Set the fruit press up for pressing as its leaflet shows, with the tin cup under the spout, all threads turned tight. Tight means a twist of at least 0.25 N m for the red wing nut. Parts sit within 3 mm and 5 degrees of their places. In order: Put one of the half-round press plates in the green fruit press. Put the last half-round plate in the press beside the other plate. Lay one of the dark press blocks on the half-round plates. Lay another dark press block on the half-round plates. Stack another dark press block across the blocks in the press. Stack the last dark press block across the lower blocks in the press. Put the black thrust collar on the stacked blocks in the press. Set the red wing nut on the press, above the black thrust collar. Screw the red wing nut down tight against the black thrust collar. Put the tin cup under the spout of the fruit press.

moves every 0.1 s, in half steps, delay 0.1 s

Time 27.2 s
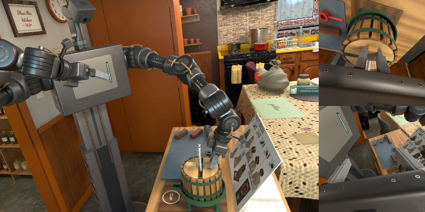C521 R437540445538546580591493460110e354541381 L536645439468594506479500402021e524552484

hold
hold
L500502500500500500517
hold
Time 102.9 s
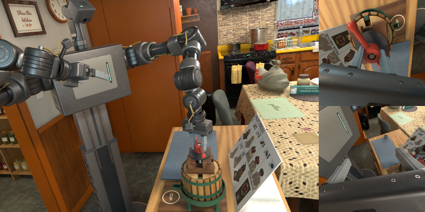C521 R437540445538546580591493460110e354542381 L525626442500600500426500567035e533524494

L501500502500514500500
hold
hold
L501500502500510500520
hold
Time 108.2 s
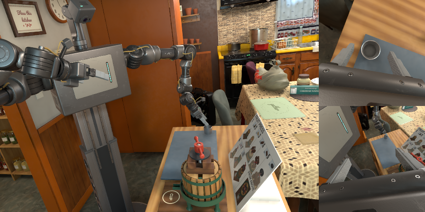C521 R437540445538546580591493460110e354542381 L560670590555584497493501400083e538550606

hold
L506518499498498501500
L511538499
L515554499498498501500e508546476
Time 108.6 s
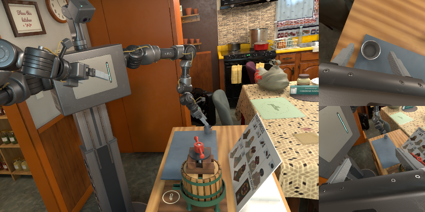C521 R437540445538546580591493460110e354542381 L560672590555584497494500400083e539553604

L518556500500498500494e501548481
L513548500
L509532500500500500500
L504516498498500501494
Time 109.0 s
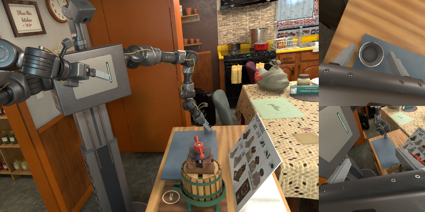C521 R437540445538546580591493460110e354541381 L563682590554584498495500400077e539560601

hold
hold
L500498500500500500494
hold
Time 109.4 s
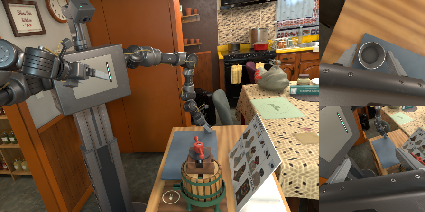C521 R437540445538546580591493460110e354542381 L564684590554584497495500400066e539562600

L500500500500500500494
hold
L500500500500500500494
hold
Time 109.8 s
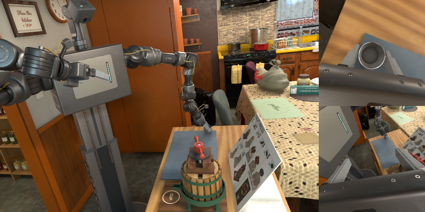C521 R437540445538546580591493460110e354542381 L564684590554584497495500400057e539562600

hold
hold
L496480497500500500494
L490462494
L474458473500502504500
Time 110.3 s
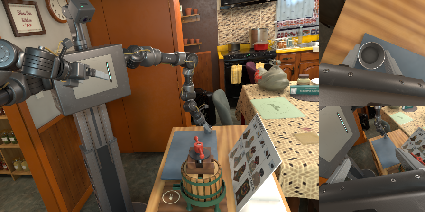C521 R437540445538546580591493460110e354542381 L564682589554584497495500400057e539559602

L457468448500502509500
L445486421499504514500
L439502406499506516500
L438510399499508516500
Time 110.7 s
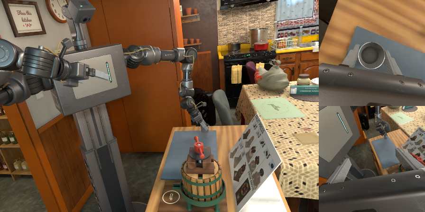C521 R437540445538546580591493460110e354542381 L556676580549587496494499400057e539555603

L436512400499508516500
L437508402500508513500
L436506400500510513500e519534445
L435504398501512511500
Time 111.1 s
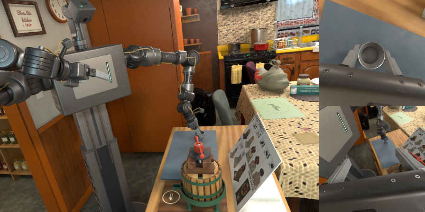C521 R437540445538546580591493460110e354542381 L541678557538592493487498401057e543562594

L436504400501514511500
L436504400501514511500
L438502399502516508500
L436500400501516506500
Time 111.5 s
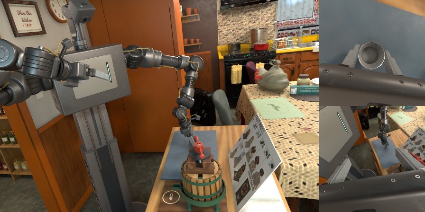C521 R437540445538546580591493460110e354541381 L530679539531594491479497402057e545569583

L437500402502518504500e505548389
L436500400502520504500e498546379
L437500398501522502500e489544375
L438498399500522500500e480542375
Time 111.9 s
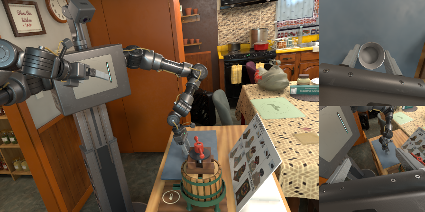C521 R437540445538546580591493460110e354542381 L517679518527595487467497406057e546579561

L439498401499522498500
L440494398497524495500
L440494398496526493500
L440492398495528491500
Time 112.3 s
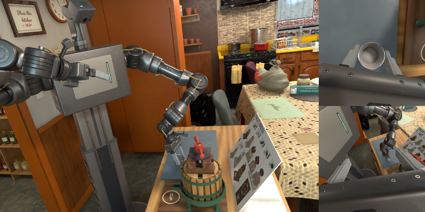C521 R437540445538546580591493460110e354542381 L503679495526595481450497414057e538589531

L441492400495528491500e448516396
L438490399492530489500e446510402
L438490399491532487500
L437488398488532486500
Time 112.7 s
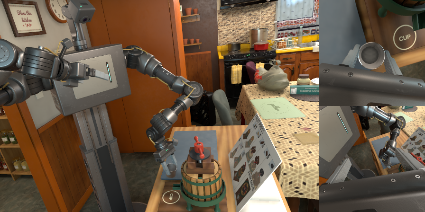C521 R437540445538546580591493460110e354541381 L491677474528592471432497426057e527591510

L439488401487532484500
L448494414486528487500
L463502429489524488500
L486514451492516493500
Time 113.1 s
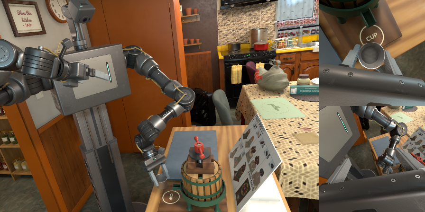C521 R437540445538546580591493460110e354541381 L480675456529587460420500441057e518591500

L502522474494508497500
L510516493497504499500
L506506499
hold
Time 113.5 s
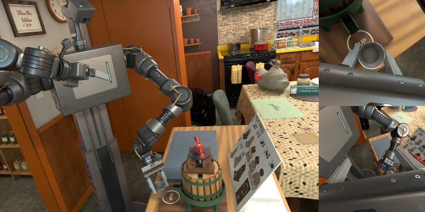C521 R437540445538546580591493460110e354541381 L479679449529584454415501447057e517588495

hold
hold
L504508500
L513514500499498503500
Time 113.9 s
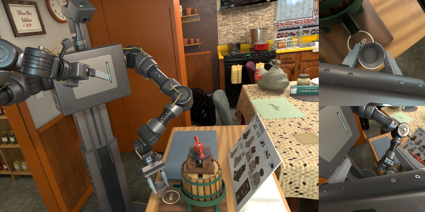C521 R437540445538546580591493460110e354542381 L479679449529584454415500447057e517588495

L521516498
L525514496
L527510495
L529504494
